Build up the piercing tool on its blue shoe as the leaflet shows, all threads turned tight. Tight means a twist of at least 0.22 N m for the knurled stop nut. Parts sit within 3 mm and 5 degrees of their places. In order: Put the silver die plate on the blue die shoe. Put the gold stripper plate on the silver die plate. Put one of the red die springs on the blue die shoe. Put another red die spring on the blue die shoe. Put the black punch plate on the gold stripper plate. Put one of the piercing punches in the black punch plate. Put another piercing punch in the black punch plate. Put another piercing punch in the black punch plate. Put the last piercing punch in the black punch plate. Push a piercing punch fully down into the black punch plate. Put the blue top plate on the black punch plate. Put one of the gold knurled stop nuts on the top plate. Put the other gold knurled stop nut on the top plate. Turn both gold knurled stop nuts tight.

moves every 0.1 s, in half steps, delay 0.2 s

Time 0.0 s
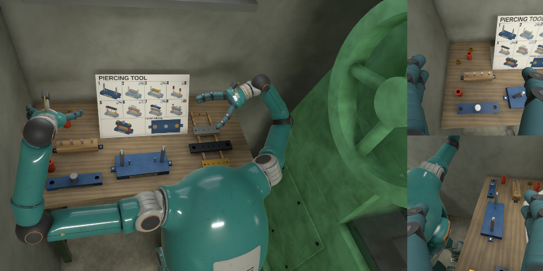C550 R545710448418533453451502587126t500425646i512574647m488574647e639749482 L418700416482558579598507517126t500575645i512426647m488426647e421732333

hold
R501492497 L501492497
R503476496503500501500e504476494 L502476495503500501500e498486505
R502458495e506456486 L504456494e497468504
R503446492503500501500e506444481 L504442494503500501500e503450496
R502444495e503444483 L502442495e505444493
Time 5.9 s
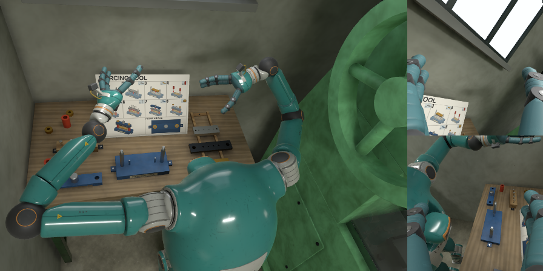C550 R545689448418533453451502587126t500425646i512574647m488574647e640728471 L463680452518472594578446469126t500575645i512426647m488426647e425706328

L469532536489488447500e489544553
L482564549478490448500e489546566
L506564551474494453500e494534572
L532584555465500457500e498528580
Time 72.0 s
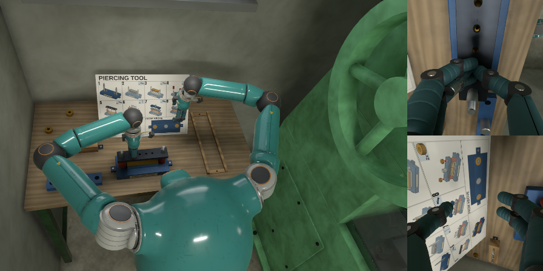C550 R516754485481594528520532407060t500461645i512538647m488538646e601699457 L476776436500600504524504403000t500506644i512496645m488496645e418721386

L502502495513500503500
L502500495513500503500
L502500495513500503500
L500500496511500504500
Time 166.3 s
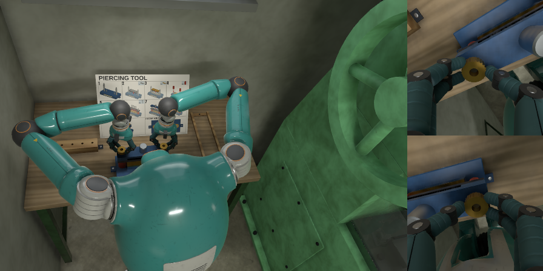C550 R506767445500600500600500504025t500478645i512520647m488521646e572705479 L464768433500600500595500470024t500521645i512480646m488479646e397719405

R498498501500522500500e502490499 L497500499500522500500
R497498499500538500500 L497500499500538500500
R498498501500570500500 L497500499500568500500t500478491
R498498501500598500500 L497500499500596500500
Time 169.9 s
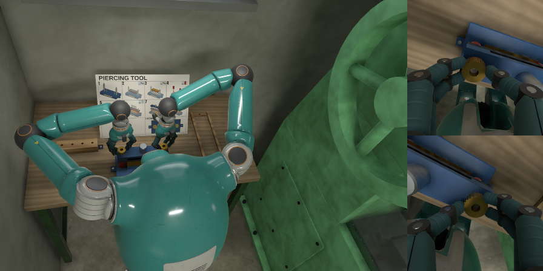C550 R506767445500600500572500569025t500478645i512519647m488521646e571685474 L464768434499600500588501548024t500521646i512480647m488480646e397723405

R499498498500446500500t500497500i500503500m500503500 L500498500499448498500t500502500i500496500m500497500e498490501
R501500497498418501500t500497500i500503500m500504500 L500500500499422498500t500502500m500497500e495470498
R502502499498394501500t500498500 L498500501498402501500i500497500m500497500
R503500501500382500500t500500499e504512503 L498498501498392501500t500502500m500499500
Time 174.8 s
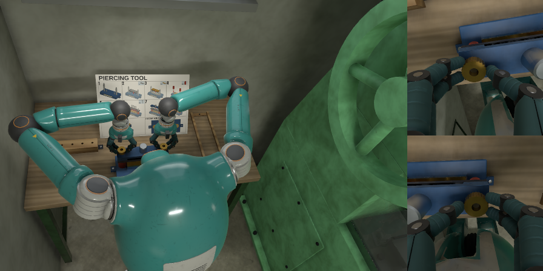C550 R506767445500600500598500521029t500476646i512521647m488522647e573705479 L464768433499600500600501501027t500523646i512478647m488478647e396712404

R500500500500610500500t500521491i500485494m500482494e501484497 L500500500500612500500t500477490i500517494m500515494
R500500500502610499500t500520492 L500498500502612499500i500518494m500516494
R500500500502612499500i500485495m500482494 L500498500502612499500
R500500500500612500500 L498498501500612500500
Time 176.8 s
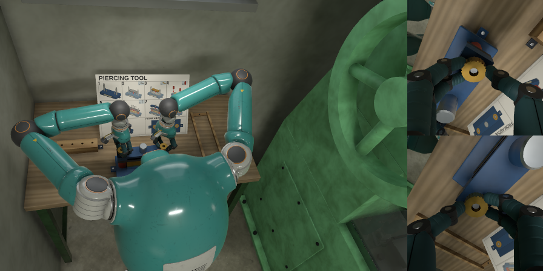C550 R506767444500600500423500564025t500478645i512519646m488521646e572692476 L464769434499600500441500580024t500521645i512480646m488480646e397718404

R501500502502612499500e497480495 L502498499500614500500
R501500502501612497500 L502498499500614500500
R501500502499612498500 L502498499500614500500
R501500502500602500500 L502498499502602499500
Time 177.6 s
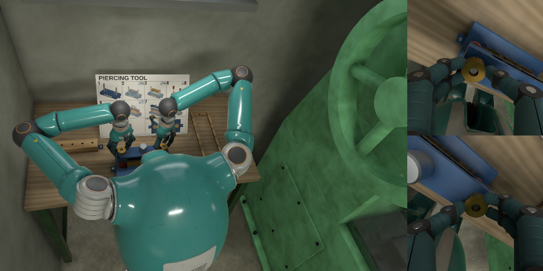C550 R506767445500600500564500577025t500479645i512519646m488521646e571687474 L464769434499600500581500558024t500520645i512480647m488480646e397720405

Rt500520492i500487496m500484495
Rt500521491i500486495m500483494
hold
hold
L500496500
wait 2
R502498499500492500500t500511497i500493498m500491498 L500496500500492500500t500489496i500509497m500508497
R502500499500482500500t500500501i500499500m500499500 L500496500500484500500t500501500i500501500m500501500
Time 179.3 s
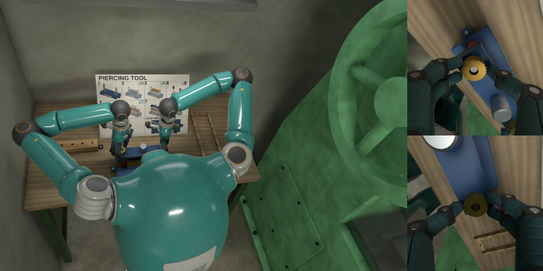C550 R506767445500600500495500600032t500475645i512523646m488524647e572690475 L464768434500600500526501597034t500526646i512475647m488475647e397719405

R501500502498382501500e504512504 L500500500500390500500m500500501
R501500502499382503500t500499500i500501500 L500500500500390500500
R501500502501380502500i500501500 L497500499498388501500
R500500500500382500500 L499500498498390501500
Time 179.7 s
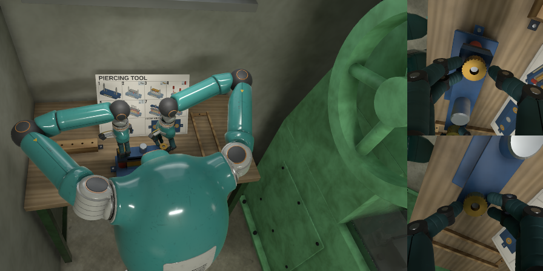C550 R506767445500600499420500560033t500474645i512524646m488525647e573693476 L464768434499600500447500585035t500527646i512475647m488475647e397718404

R500500500500382500500e499510503 L499500498500390500500
R498500501500382500500 L500500500500388500500
R499500503500382500500 L500498500500388500500e497488499
R498500501498380501500 L502498499500388500500
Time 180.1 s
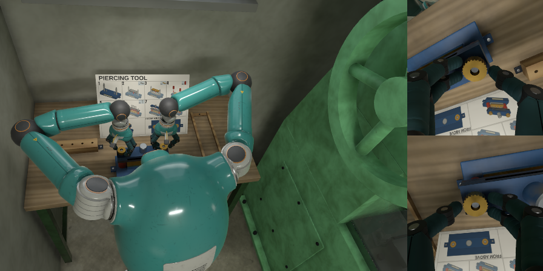C550 R506767445500600500403500476035t500474645i512525646m488525647e573696477 L464769434499600500402499518035t500527646i512475647m488475647e396717404

R498500501498380501500e501510502 L501500497500390500500
R500500500500382500500 L499500498500390500500
R498500501501382502500 L500500500500388500500
R497500499498382501500 L502500499499388498500
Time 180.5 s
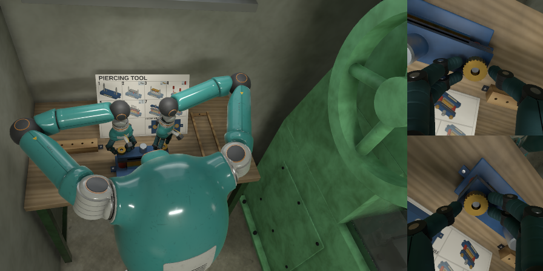C550 R506767445500600499457499410035t500474645i512525646m488525647e573699478 L464768433499600500420499440035t500527646i512475647m488475647e396715404

R500500500500382500500e497508504 L502500499500390500500
R499500498501380502500 L500500500500388500500
R497500499501382502500 L503500501500388500500
R497498499500382500500 L503498501500388500500
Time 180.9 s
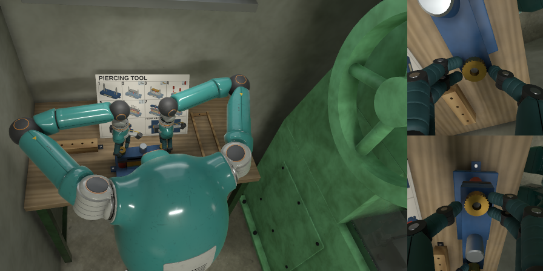C550 R506767445500600499543500409035t500474645i512525646m488525647e573701478 L464768433499600500490500400035t500527646i512475647m488475647e396715404

R500500500500380500500e500508500 L500500500500388500500
R502500499498384501500 L498500501500390500500
R502500499500400500500 L501500502500390500500
R500502500500424500500 L501502502500392500500
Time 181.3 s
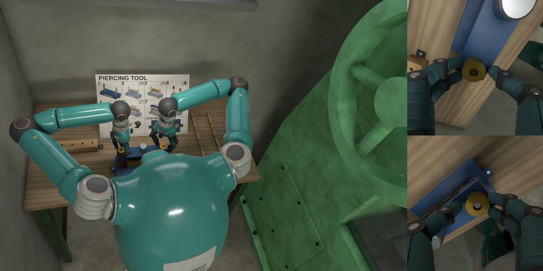C550 R506767445500600500597500475035t500474645i512525646m488525647e572704479 L464768433499600500567500426035t500527646i512475647m488475647e396714404

R499500498500456500500 L501500502500406500500
L500498500500428500500
R500500500 L500500500500460500500
hold
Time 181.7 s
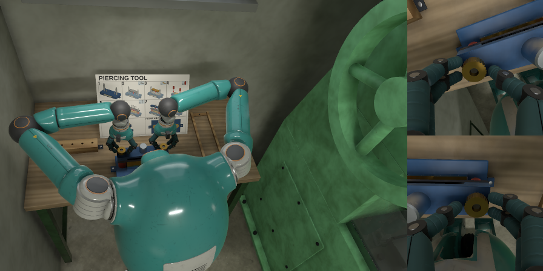C550 R506767445500600500595500532035t500474645i512525646m488525647e572706479 L464768434499600500600501494035t500527646i512475647m488475647e397713404

hold
hold
hold
hold
hold
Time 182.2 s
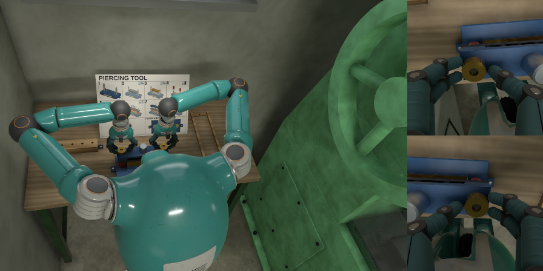C550 R506767445500600500595500532035t500474645i512525646m488525647e572706479 L464768434499600500599501511035t500527646i512475647m488475647e397713404

L502502499
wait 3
R500500500500502500500t500504500i500496500m500495500 L500500500500502500500t500494500i500506500m500506500
R500500500500508500500 L500500500500508500500
R500500500500520500500i500496500m500495500 L500500500500522500500t500494500i500506500m500506500
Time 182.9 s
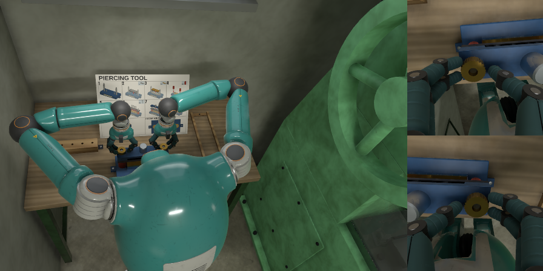C550 R506767445500600500595500532035t500474645i512525646m488525647e573706479 L465769434499600500599501511035t500527646i512475647m488475647e397713404

R500500500500538500500t500504500i500496500m500500499 L500500500500538500500t500494499i500500499m500501499
R498500501500568500500i500499500m500500499e499488498 L500500500500568500500t500494498i500505498m500505498e499496498
R498500501500596500500i500498500m500495499 L500500500500596500500t500487495i500512496m500511496
R500500500500610500500t500509496i500492497m500488497 L499500498500610500500t500480491i500518494m500518494
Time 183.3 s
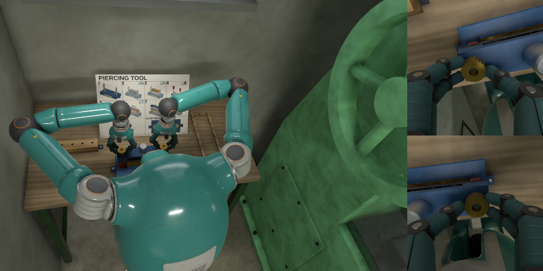C550 R506767445500600500599500510028t500478645i512521647m488523647e573706479 L465769433499600500599501489027t500522646i512478647m488478647e397713404

R500500500500612500500t500513495i500488496m500485496 L500500500500614500500t500479491i500518494m500519494
R500500500500612500500t500515494i500487495m500485495e499484498 L500498500500614500500t500479491
R500498500500612500500t500516494i500486496m500484495 L498498501502614499500
R498498501500612500500t500518492i500484494m500483494 L498498501501612497500
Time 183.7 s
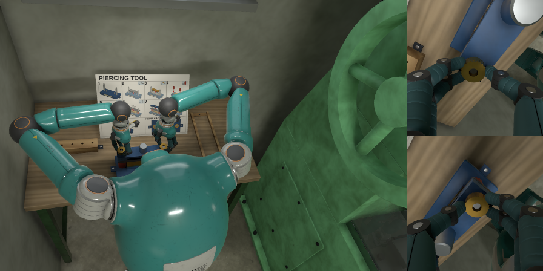C550 R506767445500600500576500436025t500479645i512521646m488522646e573704478 L464769433499600500560500420024t500520645i512480646m488479647e397714404

R498498501502612499500i500485495 L498498501500612500500
R498498501502612499500e498484496 L501498502500614500500
R497498499500612500500 L501498502500614500500
R498498501500612500500 L501498502500612500500e500498500
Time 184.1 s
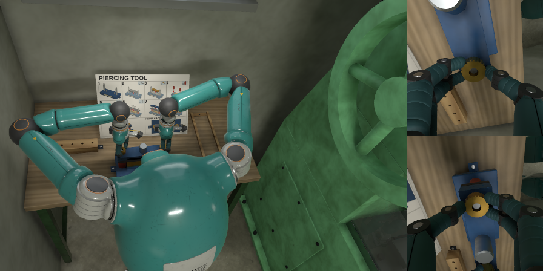C550 R506767445500600500504500400024t500479644i512520646m488521646e573701478 L464769433499600500481500402024t500520645i512480646m488480647e396715404

R498498501500612500500 L501498502500612500500
R498498501502614499500 L501498502500614500500
R496498502502614499500e496482497 L501498502500614500500
R496498502503612501500 L501498502500614500500
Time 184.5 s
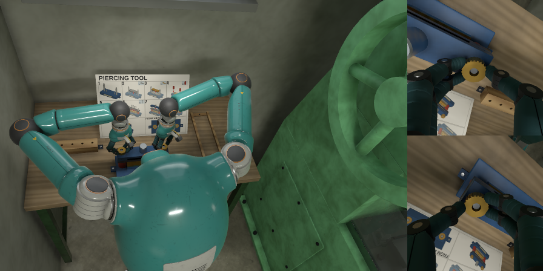C550 R507767445500600499429499430024t500479644i512520646m488521646e573698478 L464769433499600500414499449024t500521645i512480646m488480647e396716404

R496498502503610501500 L501498502500612500500
R499498503502612499500 L501498502499612498500
R499498503500612500500t500520492m500485495e499484494 L503498501499612498500e502498499
R499498503500612500500 L503498501500612500500
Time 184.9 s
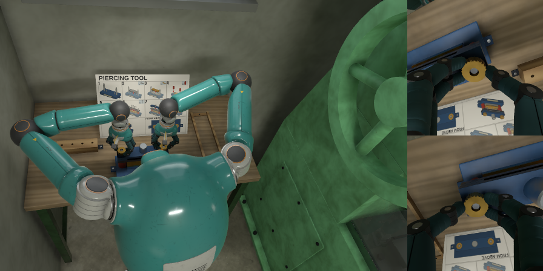C550 R506768445500600500400500506024t500479645i512519646m488520646e573696477 L464769433499600500405499530024t500521645i512480646m488480647e396717404

R499498503502614499500 L503498501502614499500
R499498503502612499500 L503498501502614499500
R499498503502612499500e496482496 L503498501500614500500
R499498503502614499500 L503498501500614500500
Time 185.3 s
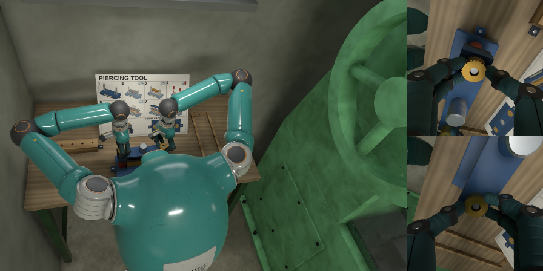C550 R506768444500600499437500578024t500479645i512519646m488520646e572693476 L464769434500600500458500591024t500521645i512480646m488480647e396718404

R499498503500612500500 L502498499500612500500
R499498503500612500500e499482494 L502498499502614499500e502496499
R499498503502608499500t500517493i500488496m500487496 L502498499502610499500
R499498503502594499500t500519493m500486496 L502498499502594499500
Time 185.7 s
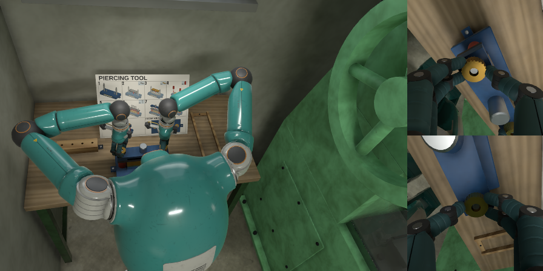C550 R506768444500600499516501599024t500479645i512519646m488520646e572690475 L464769434500600499540501592024t500521645i512480647m488480647e397719405

R499498503500572500500t500520492i500486495m500485495 L502498499500572500500
R501498502500542500500t500514495i500491497m500489497 L502498499500542500500
Rt500516494i500490496m500488496 L502498499500516500500
R500498500500502500500t500518493i500488496m500487496
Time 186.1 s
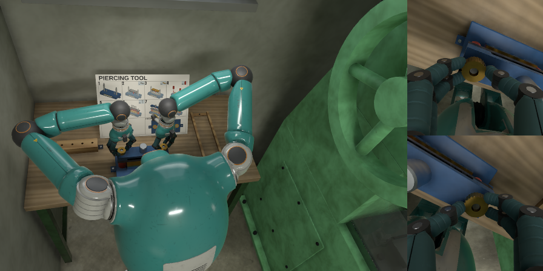C550 R506768445500600500570501571024t500479645i512519646m488520646e571687474 L464769434500600499586501551024t500521645i512480647m488480647e397719405

Rt500520492i500486495m500485495
R500498500500498500500t500515494i500489496m500489496 L500498500500498500500t500483493i500512496m500513495
R500498500500492500500t500505498i500496499m500496499 L500498500500492500500t500494498i500504499m500505499
R500498500500484500500t500499500i500501500m500501500 L500498500500484500500t500501500i500499500m500499500
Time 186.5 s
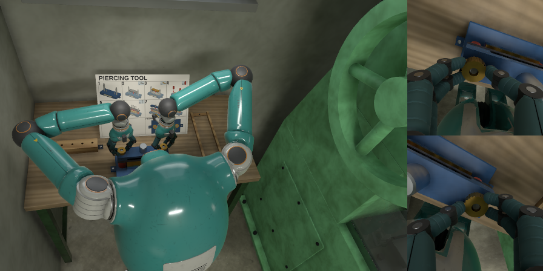C550 R506768445500600500572500569024t500479645i512519646m488521646e571687474 L464769434499600499588501548024t500521645i512480647m488480647e397720405

R500498500500466500500t500498500i500502500m500502500 L500498500500468500500t500502500i500498500m500498500
R500500500500446500500t500497500i500503500m500503500 L500500500500448500500t500503500i500497500m500497500
R502500499500418500500e504506503 L500500500500422500500t500504500i500496500m500497500
R502500499498394501500 L500500500500402500500m500497500
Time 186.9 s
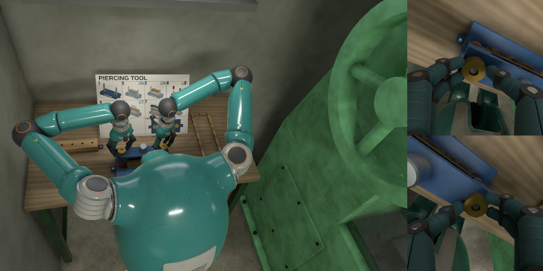C550 R506767445500600500558500582029t500476645i512521646m488523647e571687474 L464769434500600500578501563029t500523646i512478647m488477647e397719405

R502500499498382501500 L500500500500392500500
R503502501498380501500i500502500m500501500e504514504 L498500501500388500500
R500500500501382502500 L498500501498390501500
R500500500501382502500m500501500 L499500498498388501500
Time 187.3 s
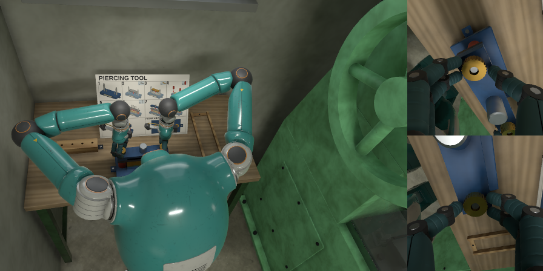C550 R506768445500600499484501599032t500474645i512523646m488524647e572690475 L464769434500600500516500599035t500527646i512474647m488474647e397719404

R500500500500382500500 L499500498500388500500
R501500502498380501500 L498498501500388500500
R501500502498382501500e504510503 L498500501500390500500m500500499
R501500502500382500500t500500501 L500500500500390500500
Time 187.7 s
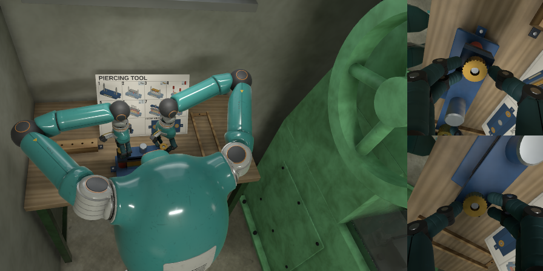C550 R506768445500600500413500550034t500474645i512525646m488525647e572693476 L464769434500600500438500578036t500527646i512474647m488474647e396718404

R500498500500382500500i500501500 L501500497500390500500
R498498501500382500500t500499500 L499498498500390500500
R498500501500382500500e501510502 L500500500500388500500e499488498
R500502500498380501500 L500500500499388498500
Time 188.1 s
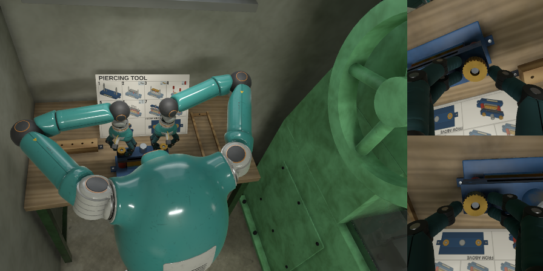C550 R506767445500600500406500465034t500474646i512525646m488525647e573696477 L464769433499600500400499508035t500527646i512474647m488474646e396718404

R500500500498380501500 L499500498497388499500
R498500501500382500500e499510503 L501500497498390501500
R498500501501382502500 L502500499500390500500
R497500499501384502500 L502500499500390500500
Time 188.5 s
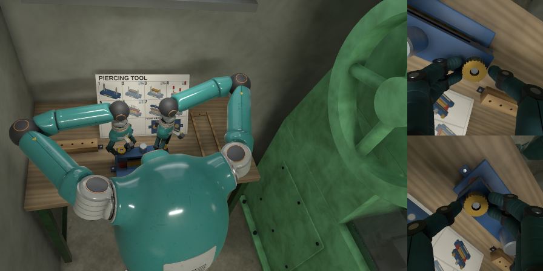C550 R506768445500600499468499405035t500473645i512525646m488525647e573699478 L464769433500600499428499431035t500527646i512474647m488474646e396716404

R499500498500382500500 L502500499500390500500
R498498501500380500500e499506503 L503498501500388500500
R500500500498382501500 L501500502500388500500
R500500500498382501500 L500500500500390500500
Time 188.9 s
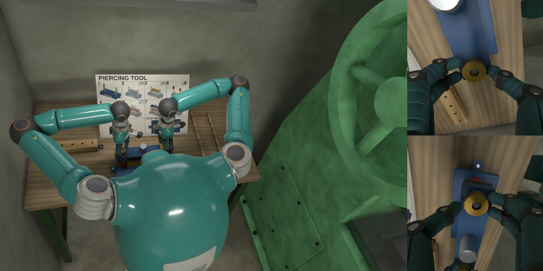C550 R506767445500600500553500415035t500473645i512525646m488525647e573702478 L464769433499600500501500400035t500527646i512474647m488474646e396715404

R499500498500382500500 L500500500500388500500
R499500498501384502500e496506502 L500500500500388500500
R499500498500400500500 L500500500500390500500
R500500500500424500500 L501500502499394498500e500490500
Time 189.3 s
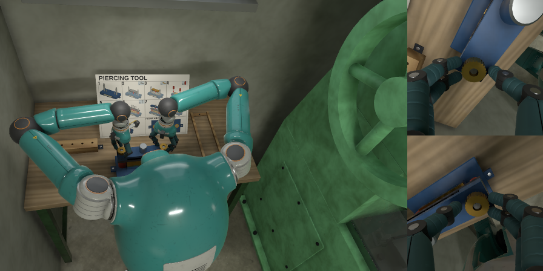C550 R506767445500600500599500487035t500473645i512525646m488525647e573704479 L464769433499600500575501434035t500527646i512474647m488474646e396714404

R500500500500458500500 L501498502500408500500
R502500499 L501500502500426500500
R500500500500498500500 L500500500500458500500
R500500500 L500500500
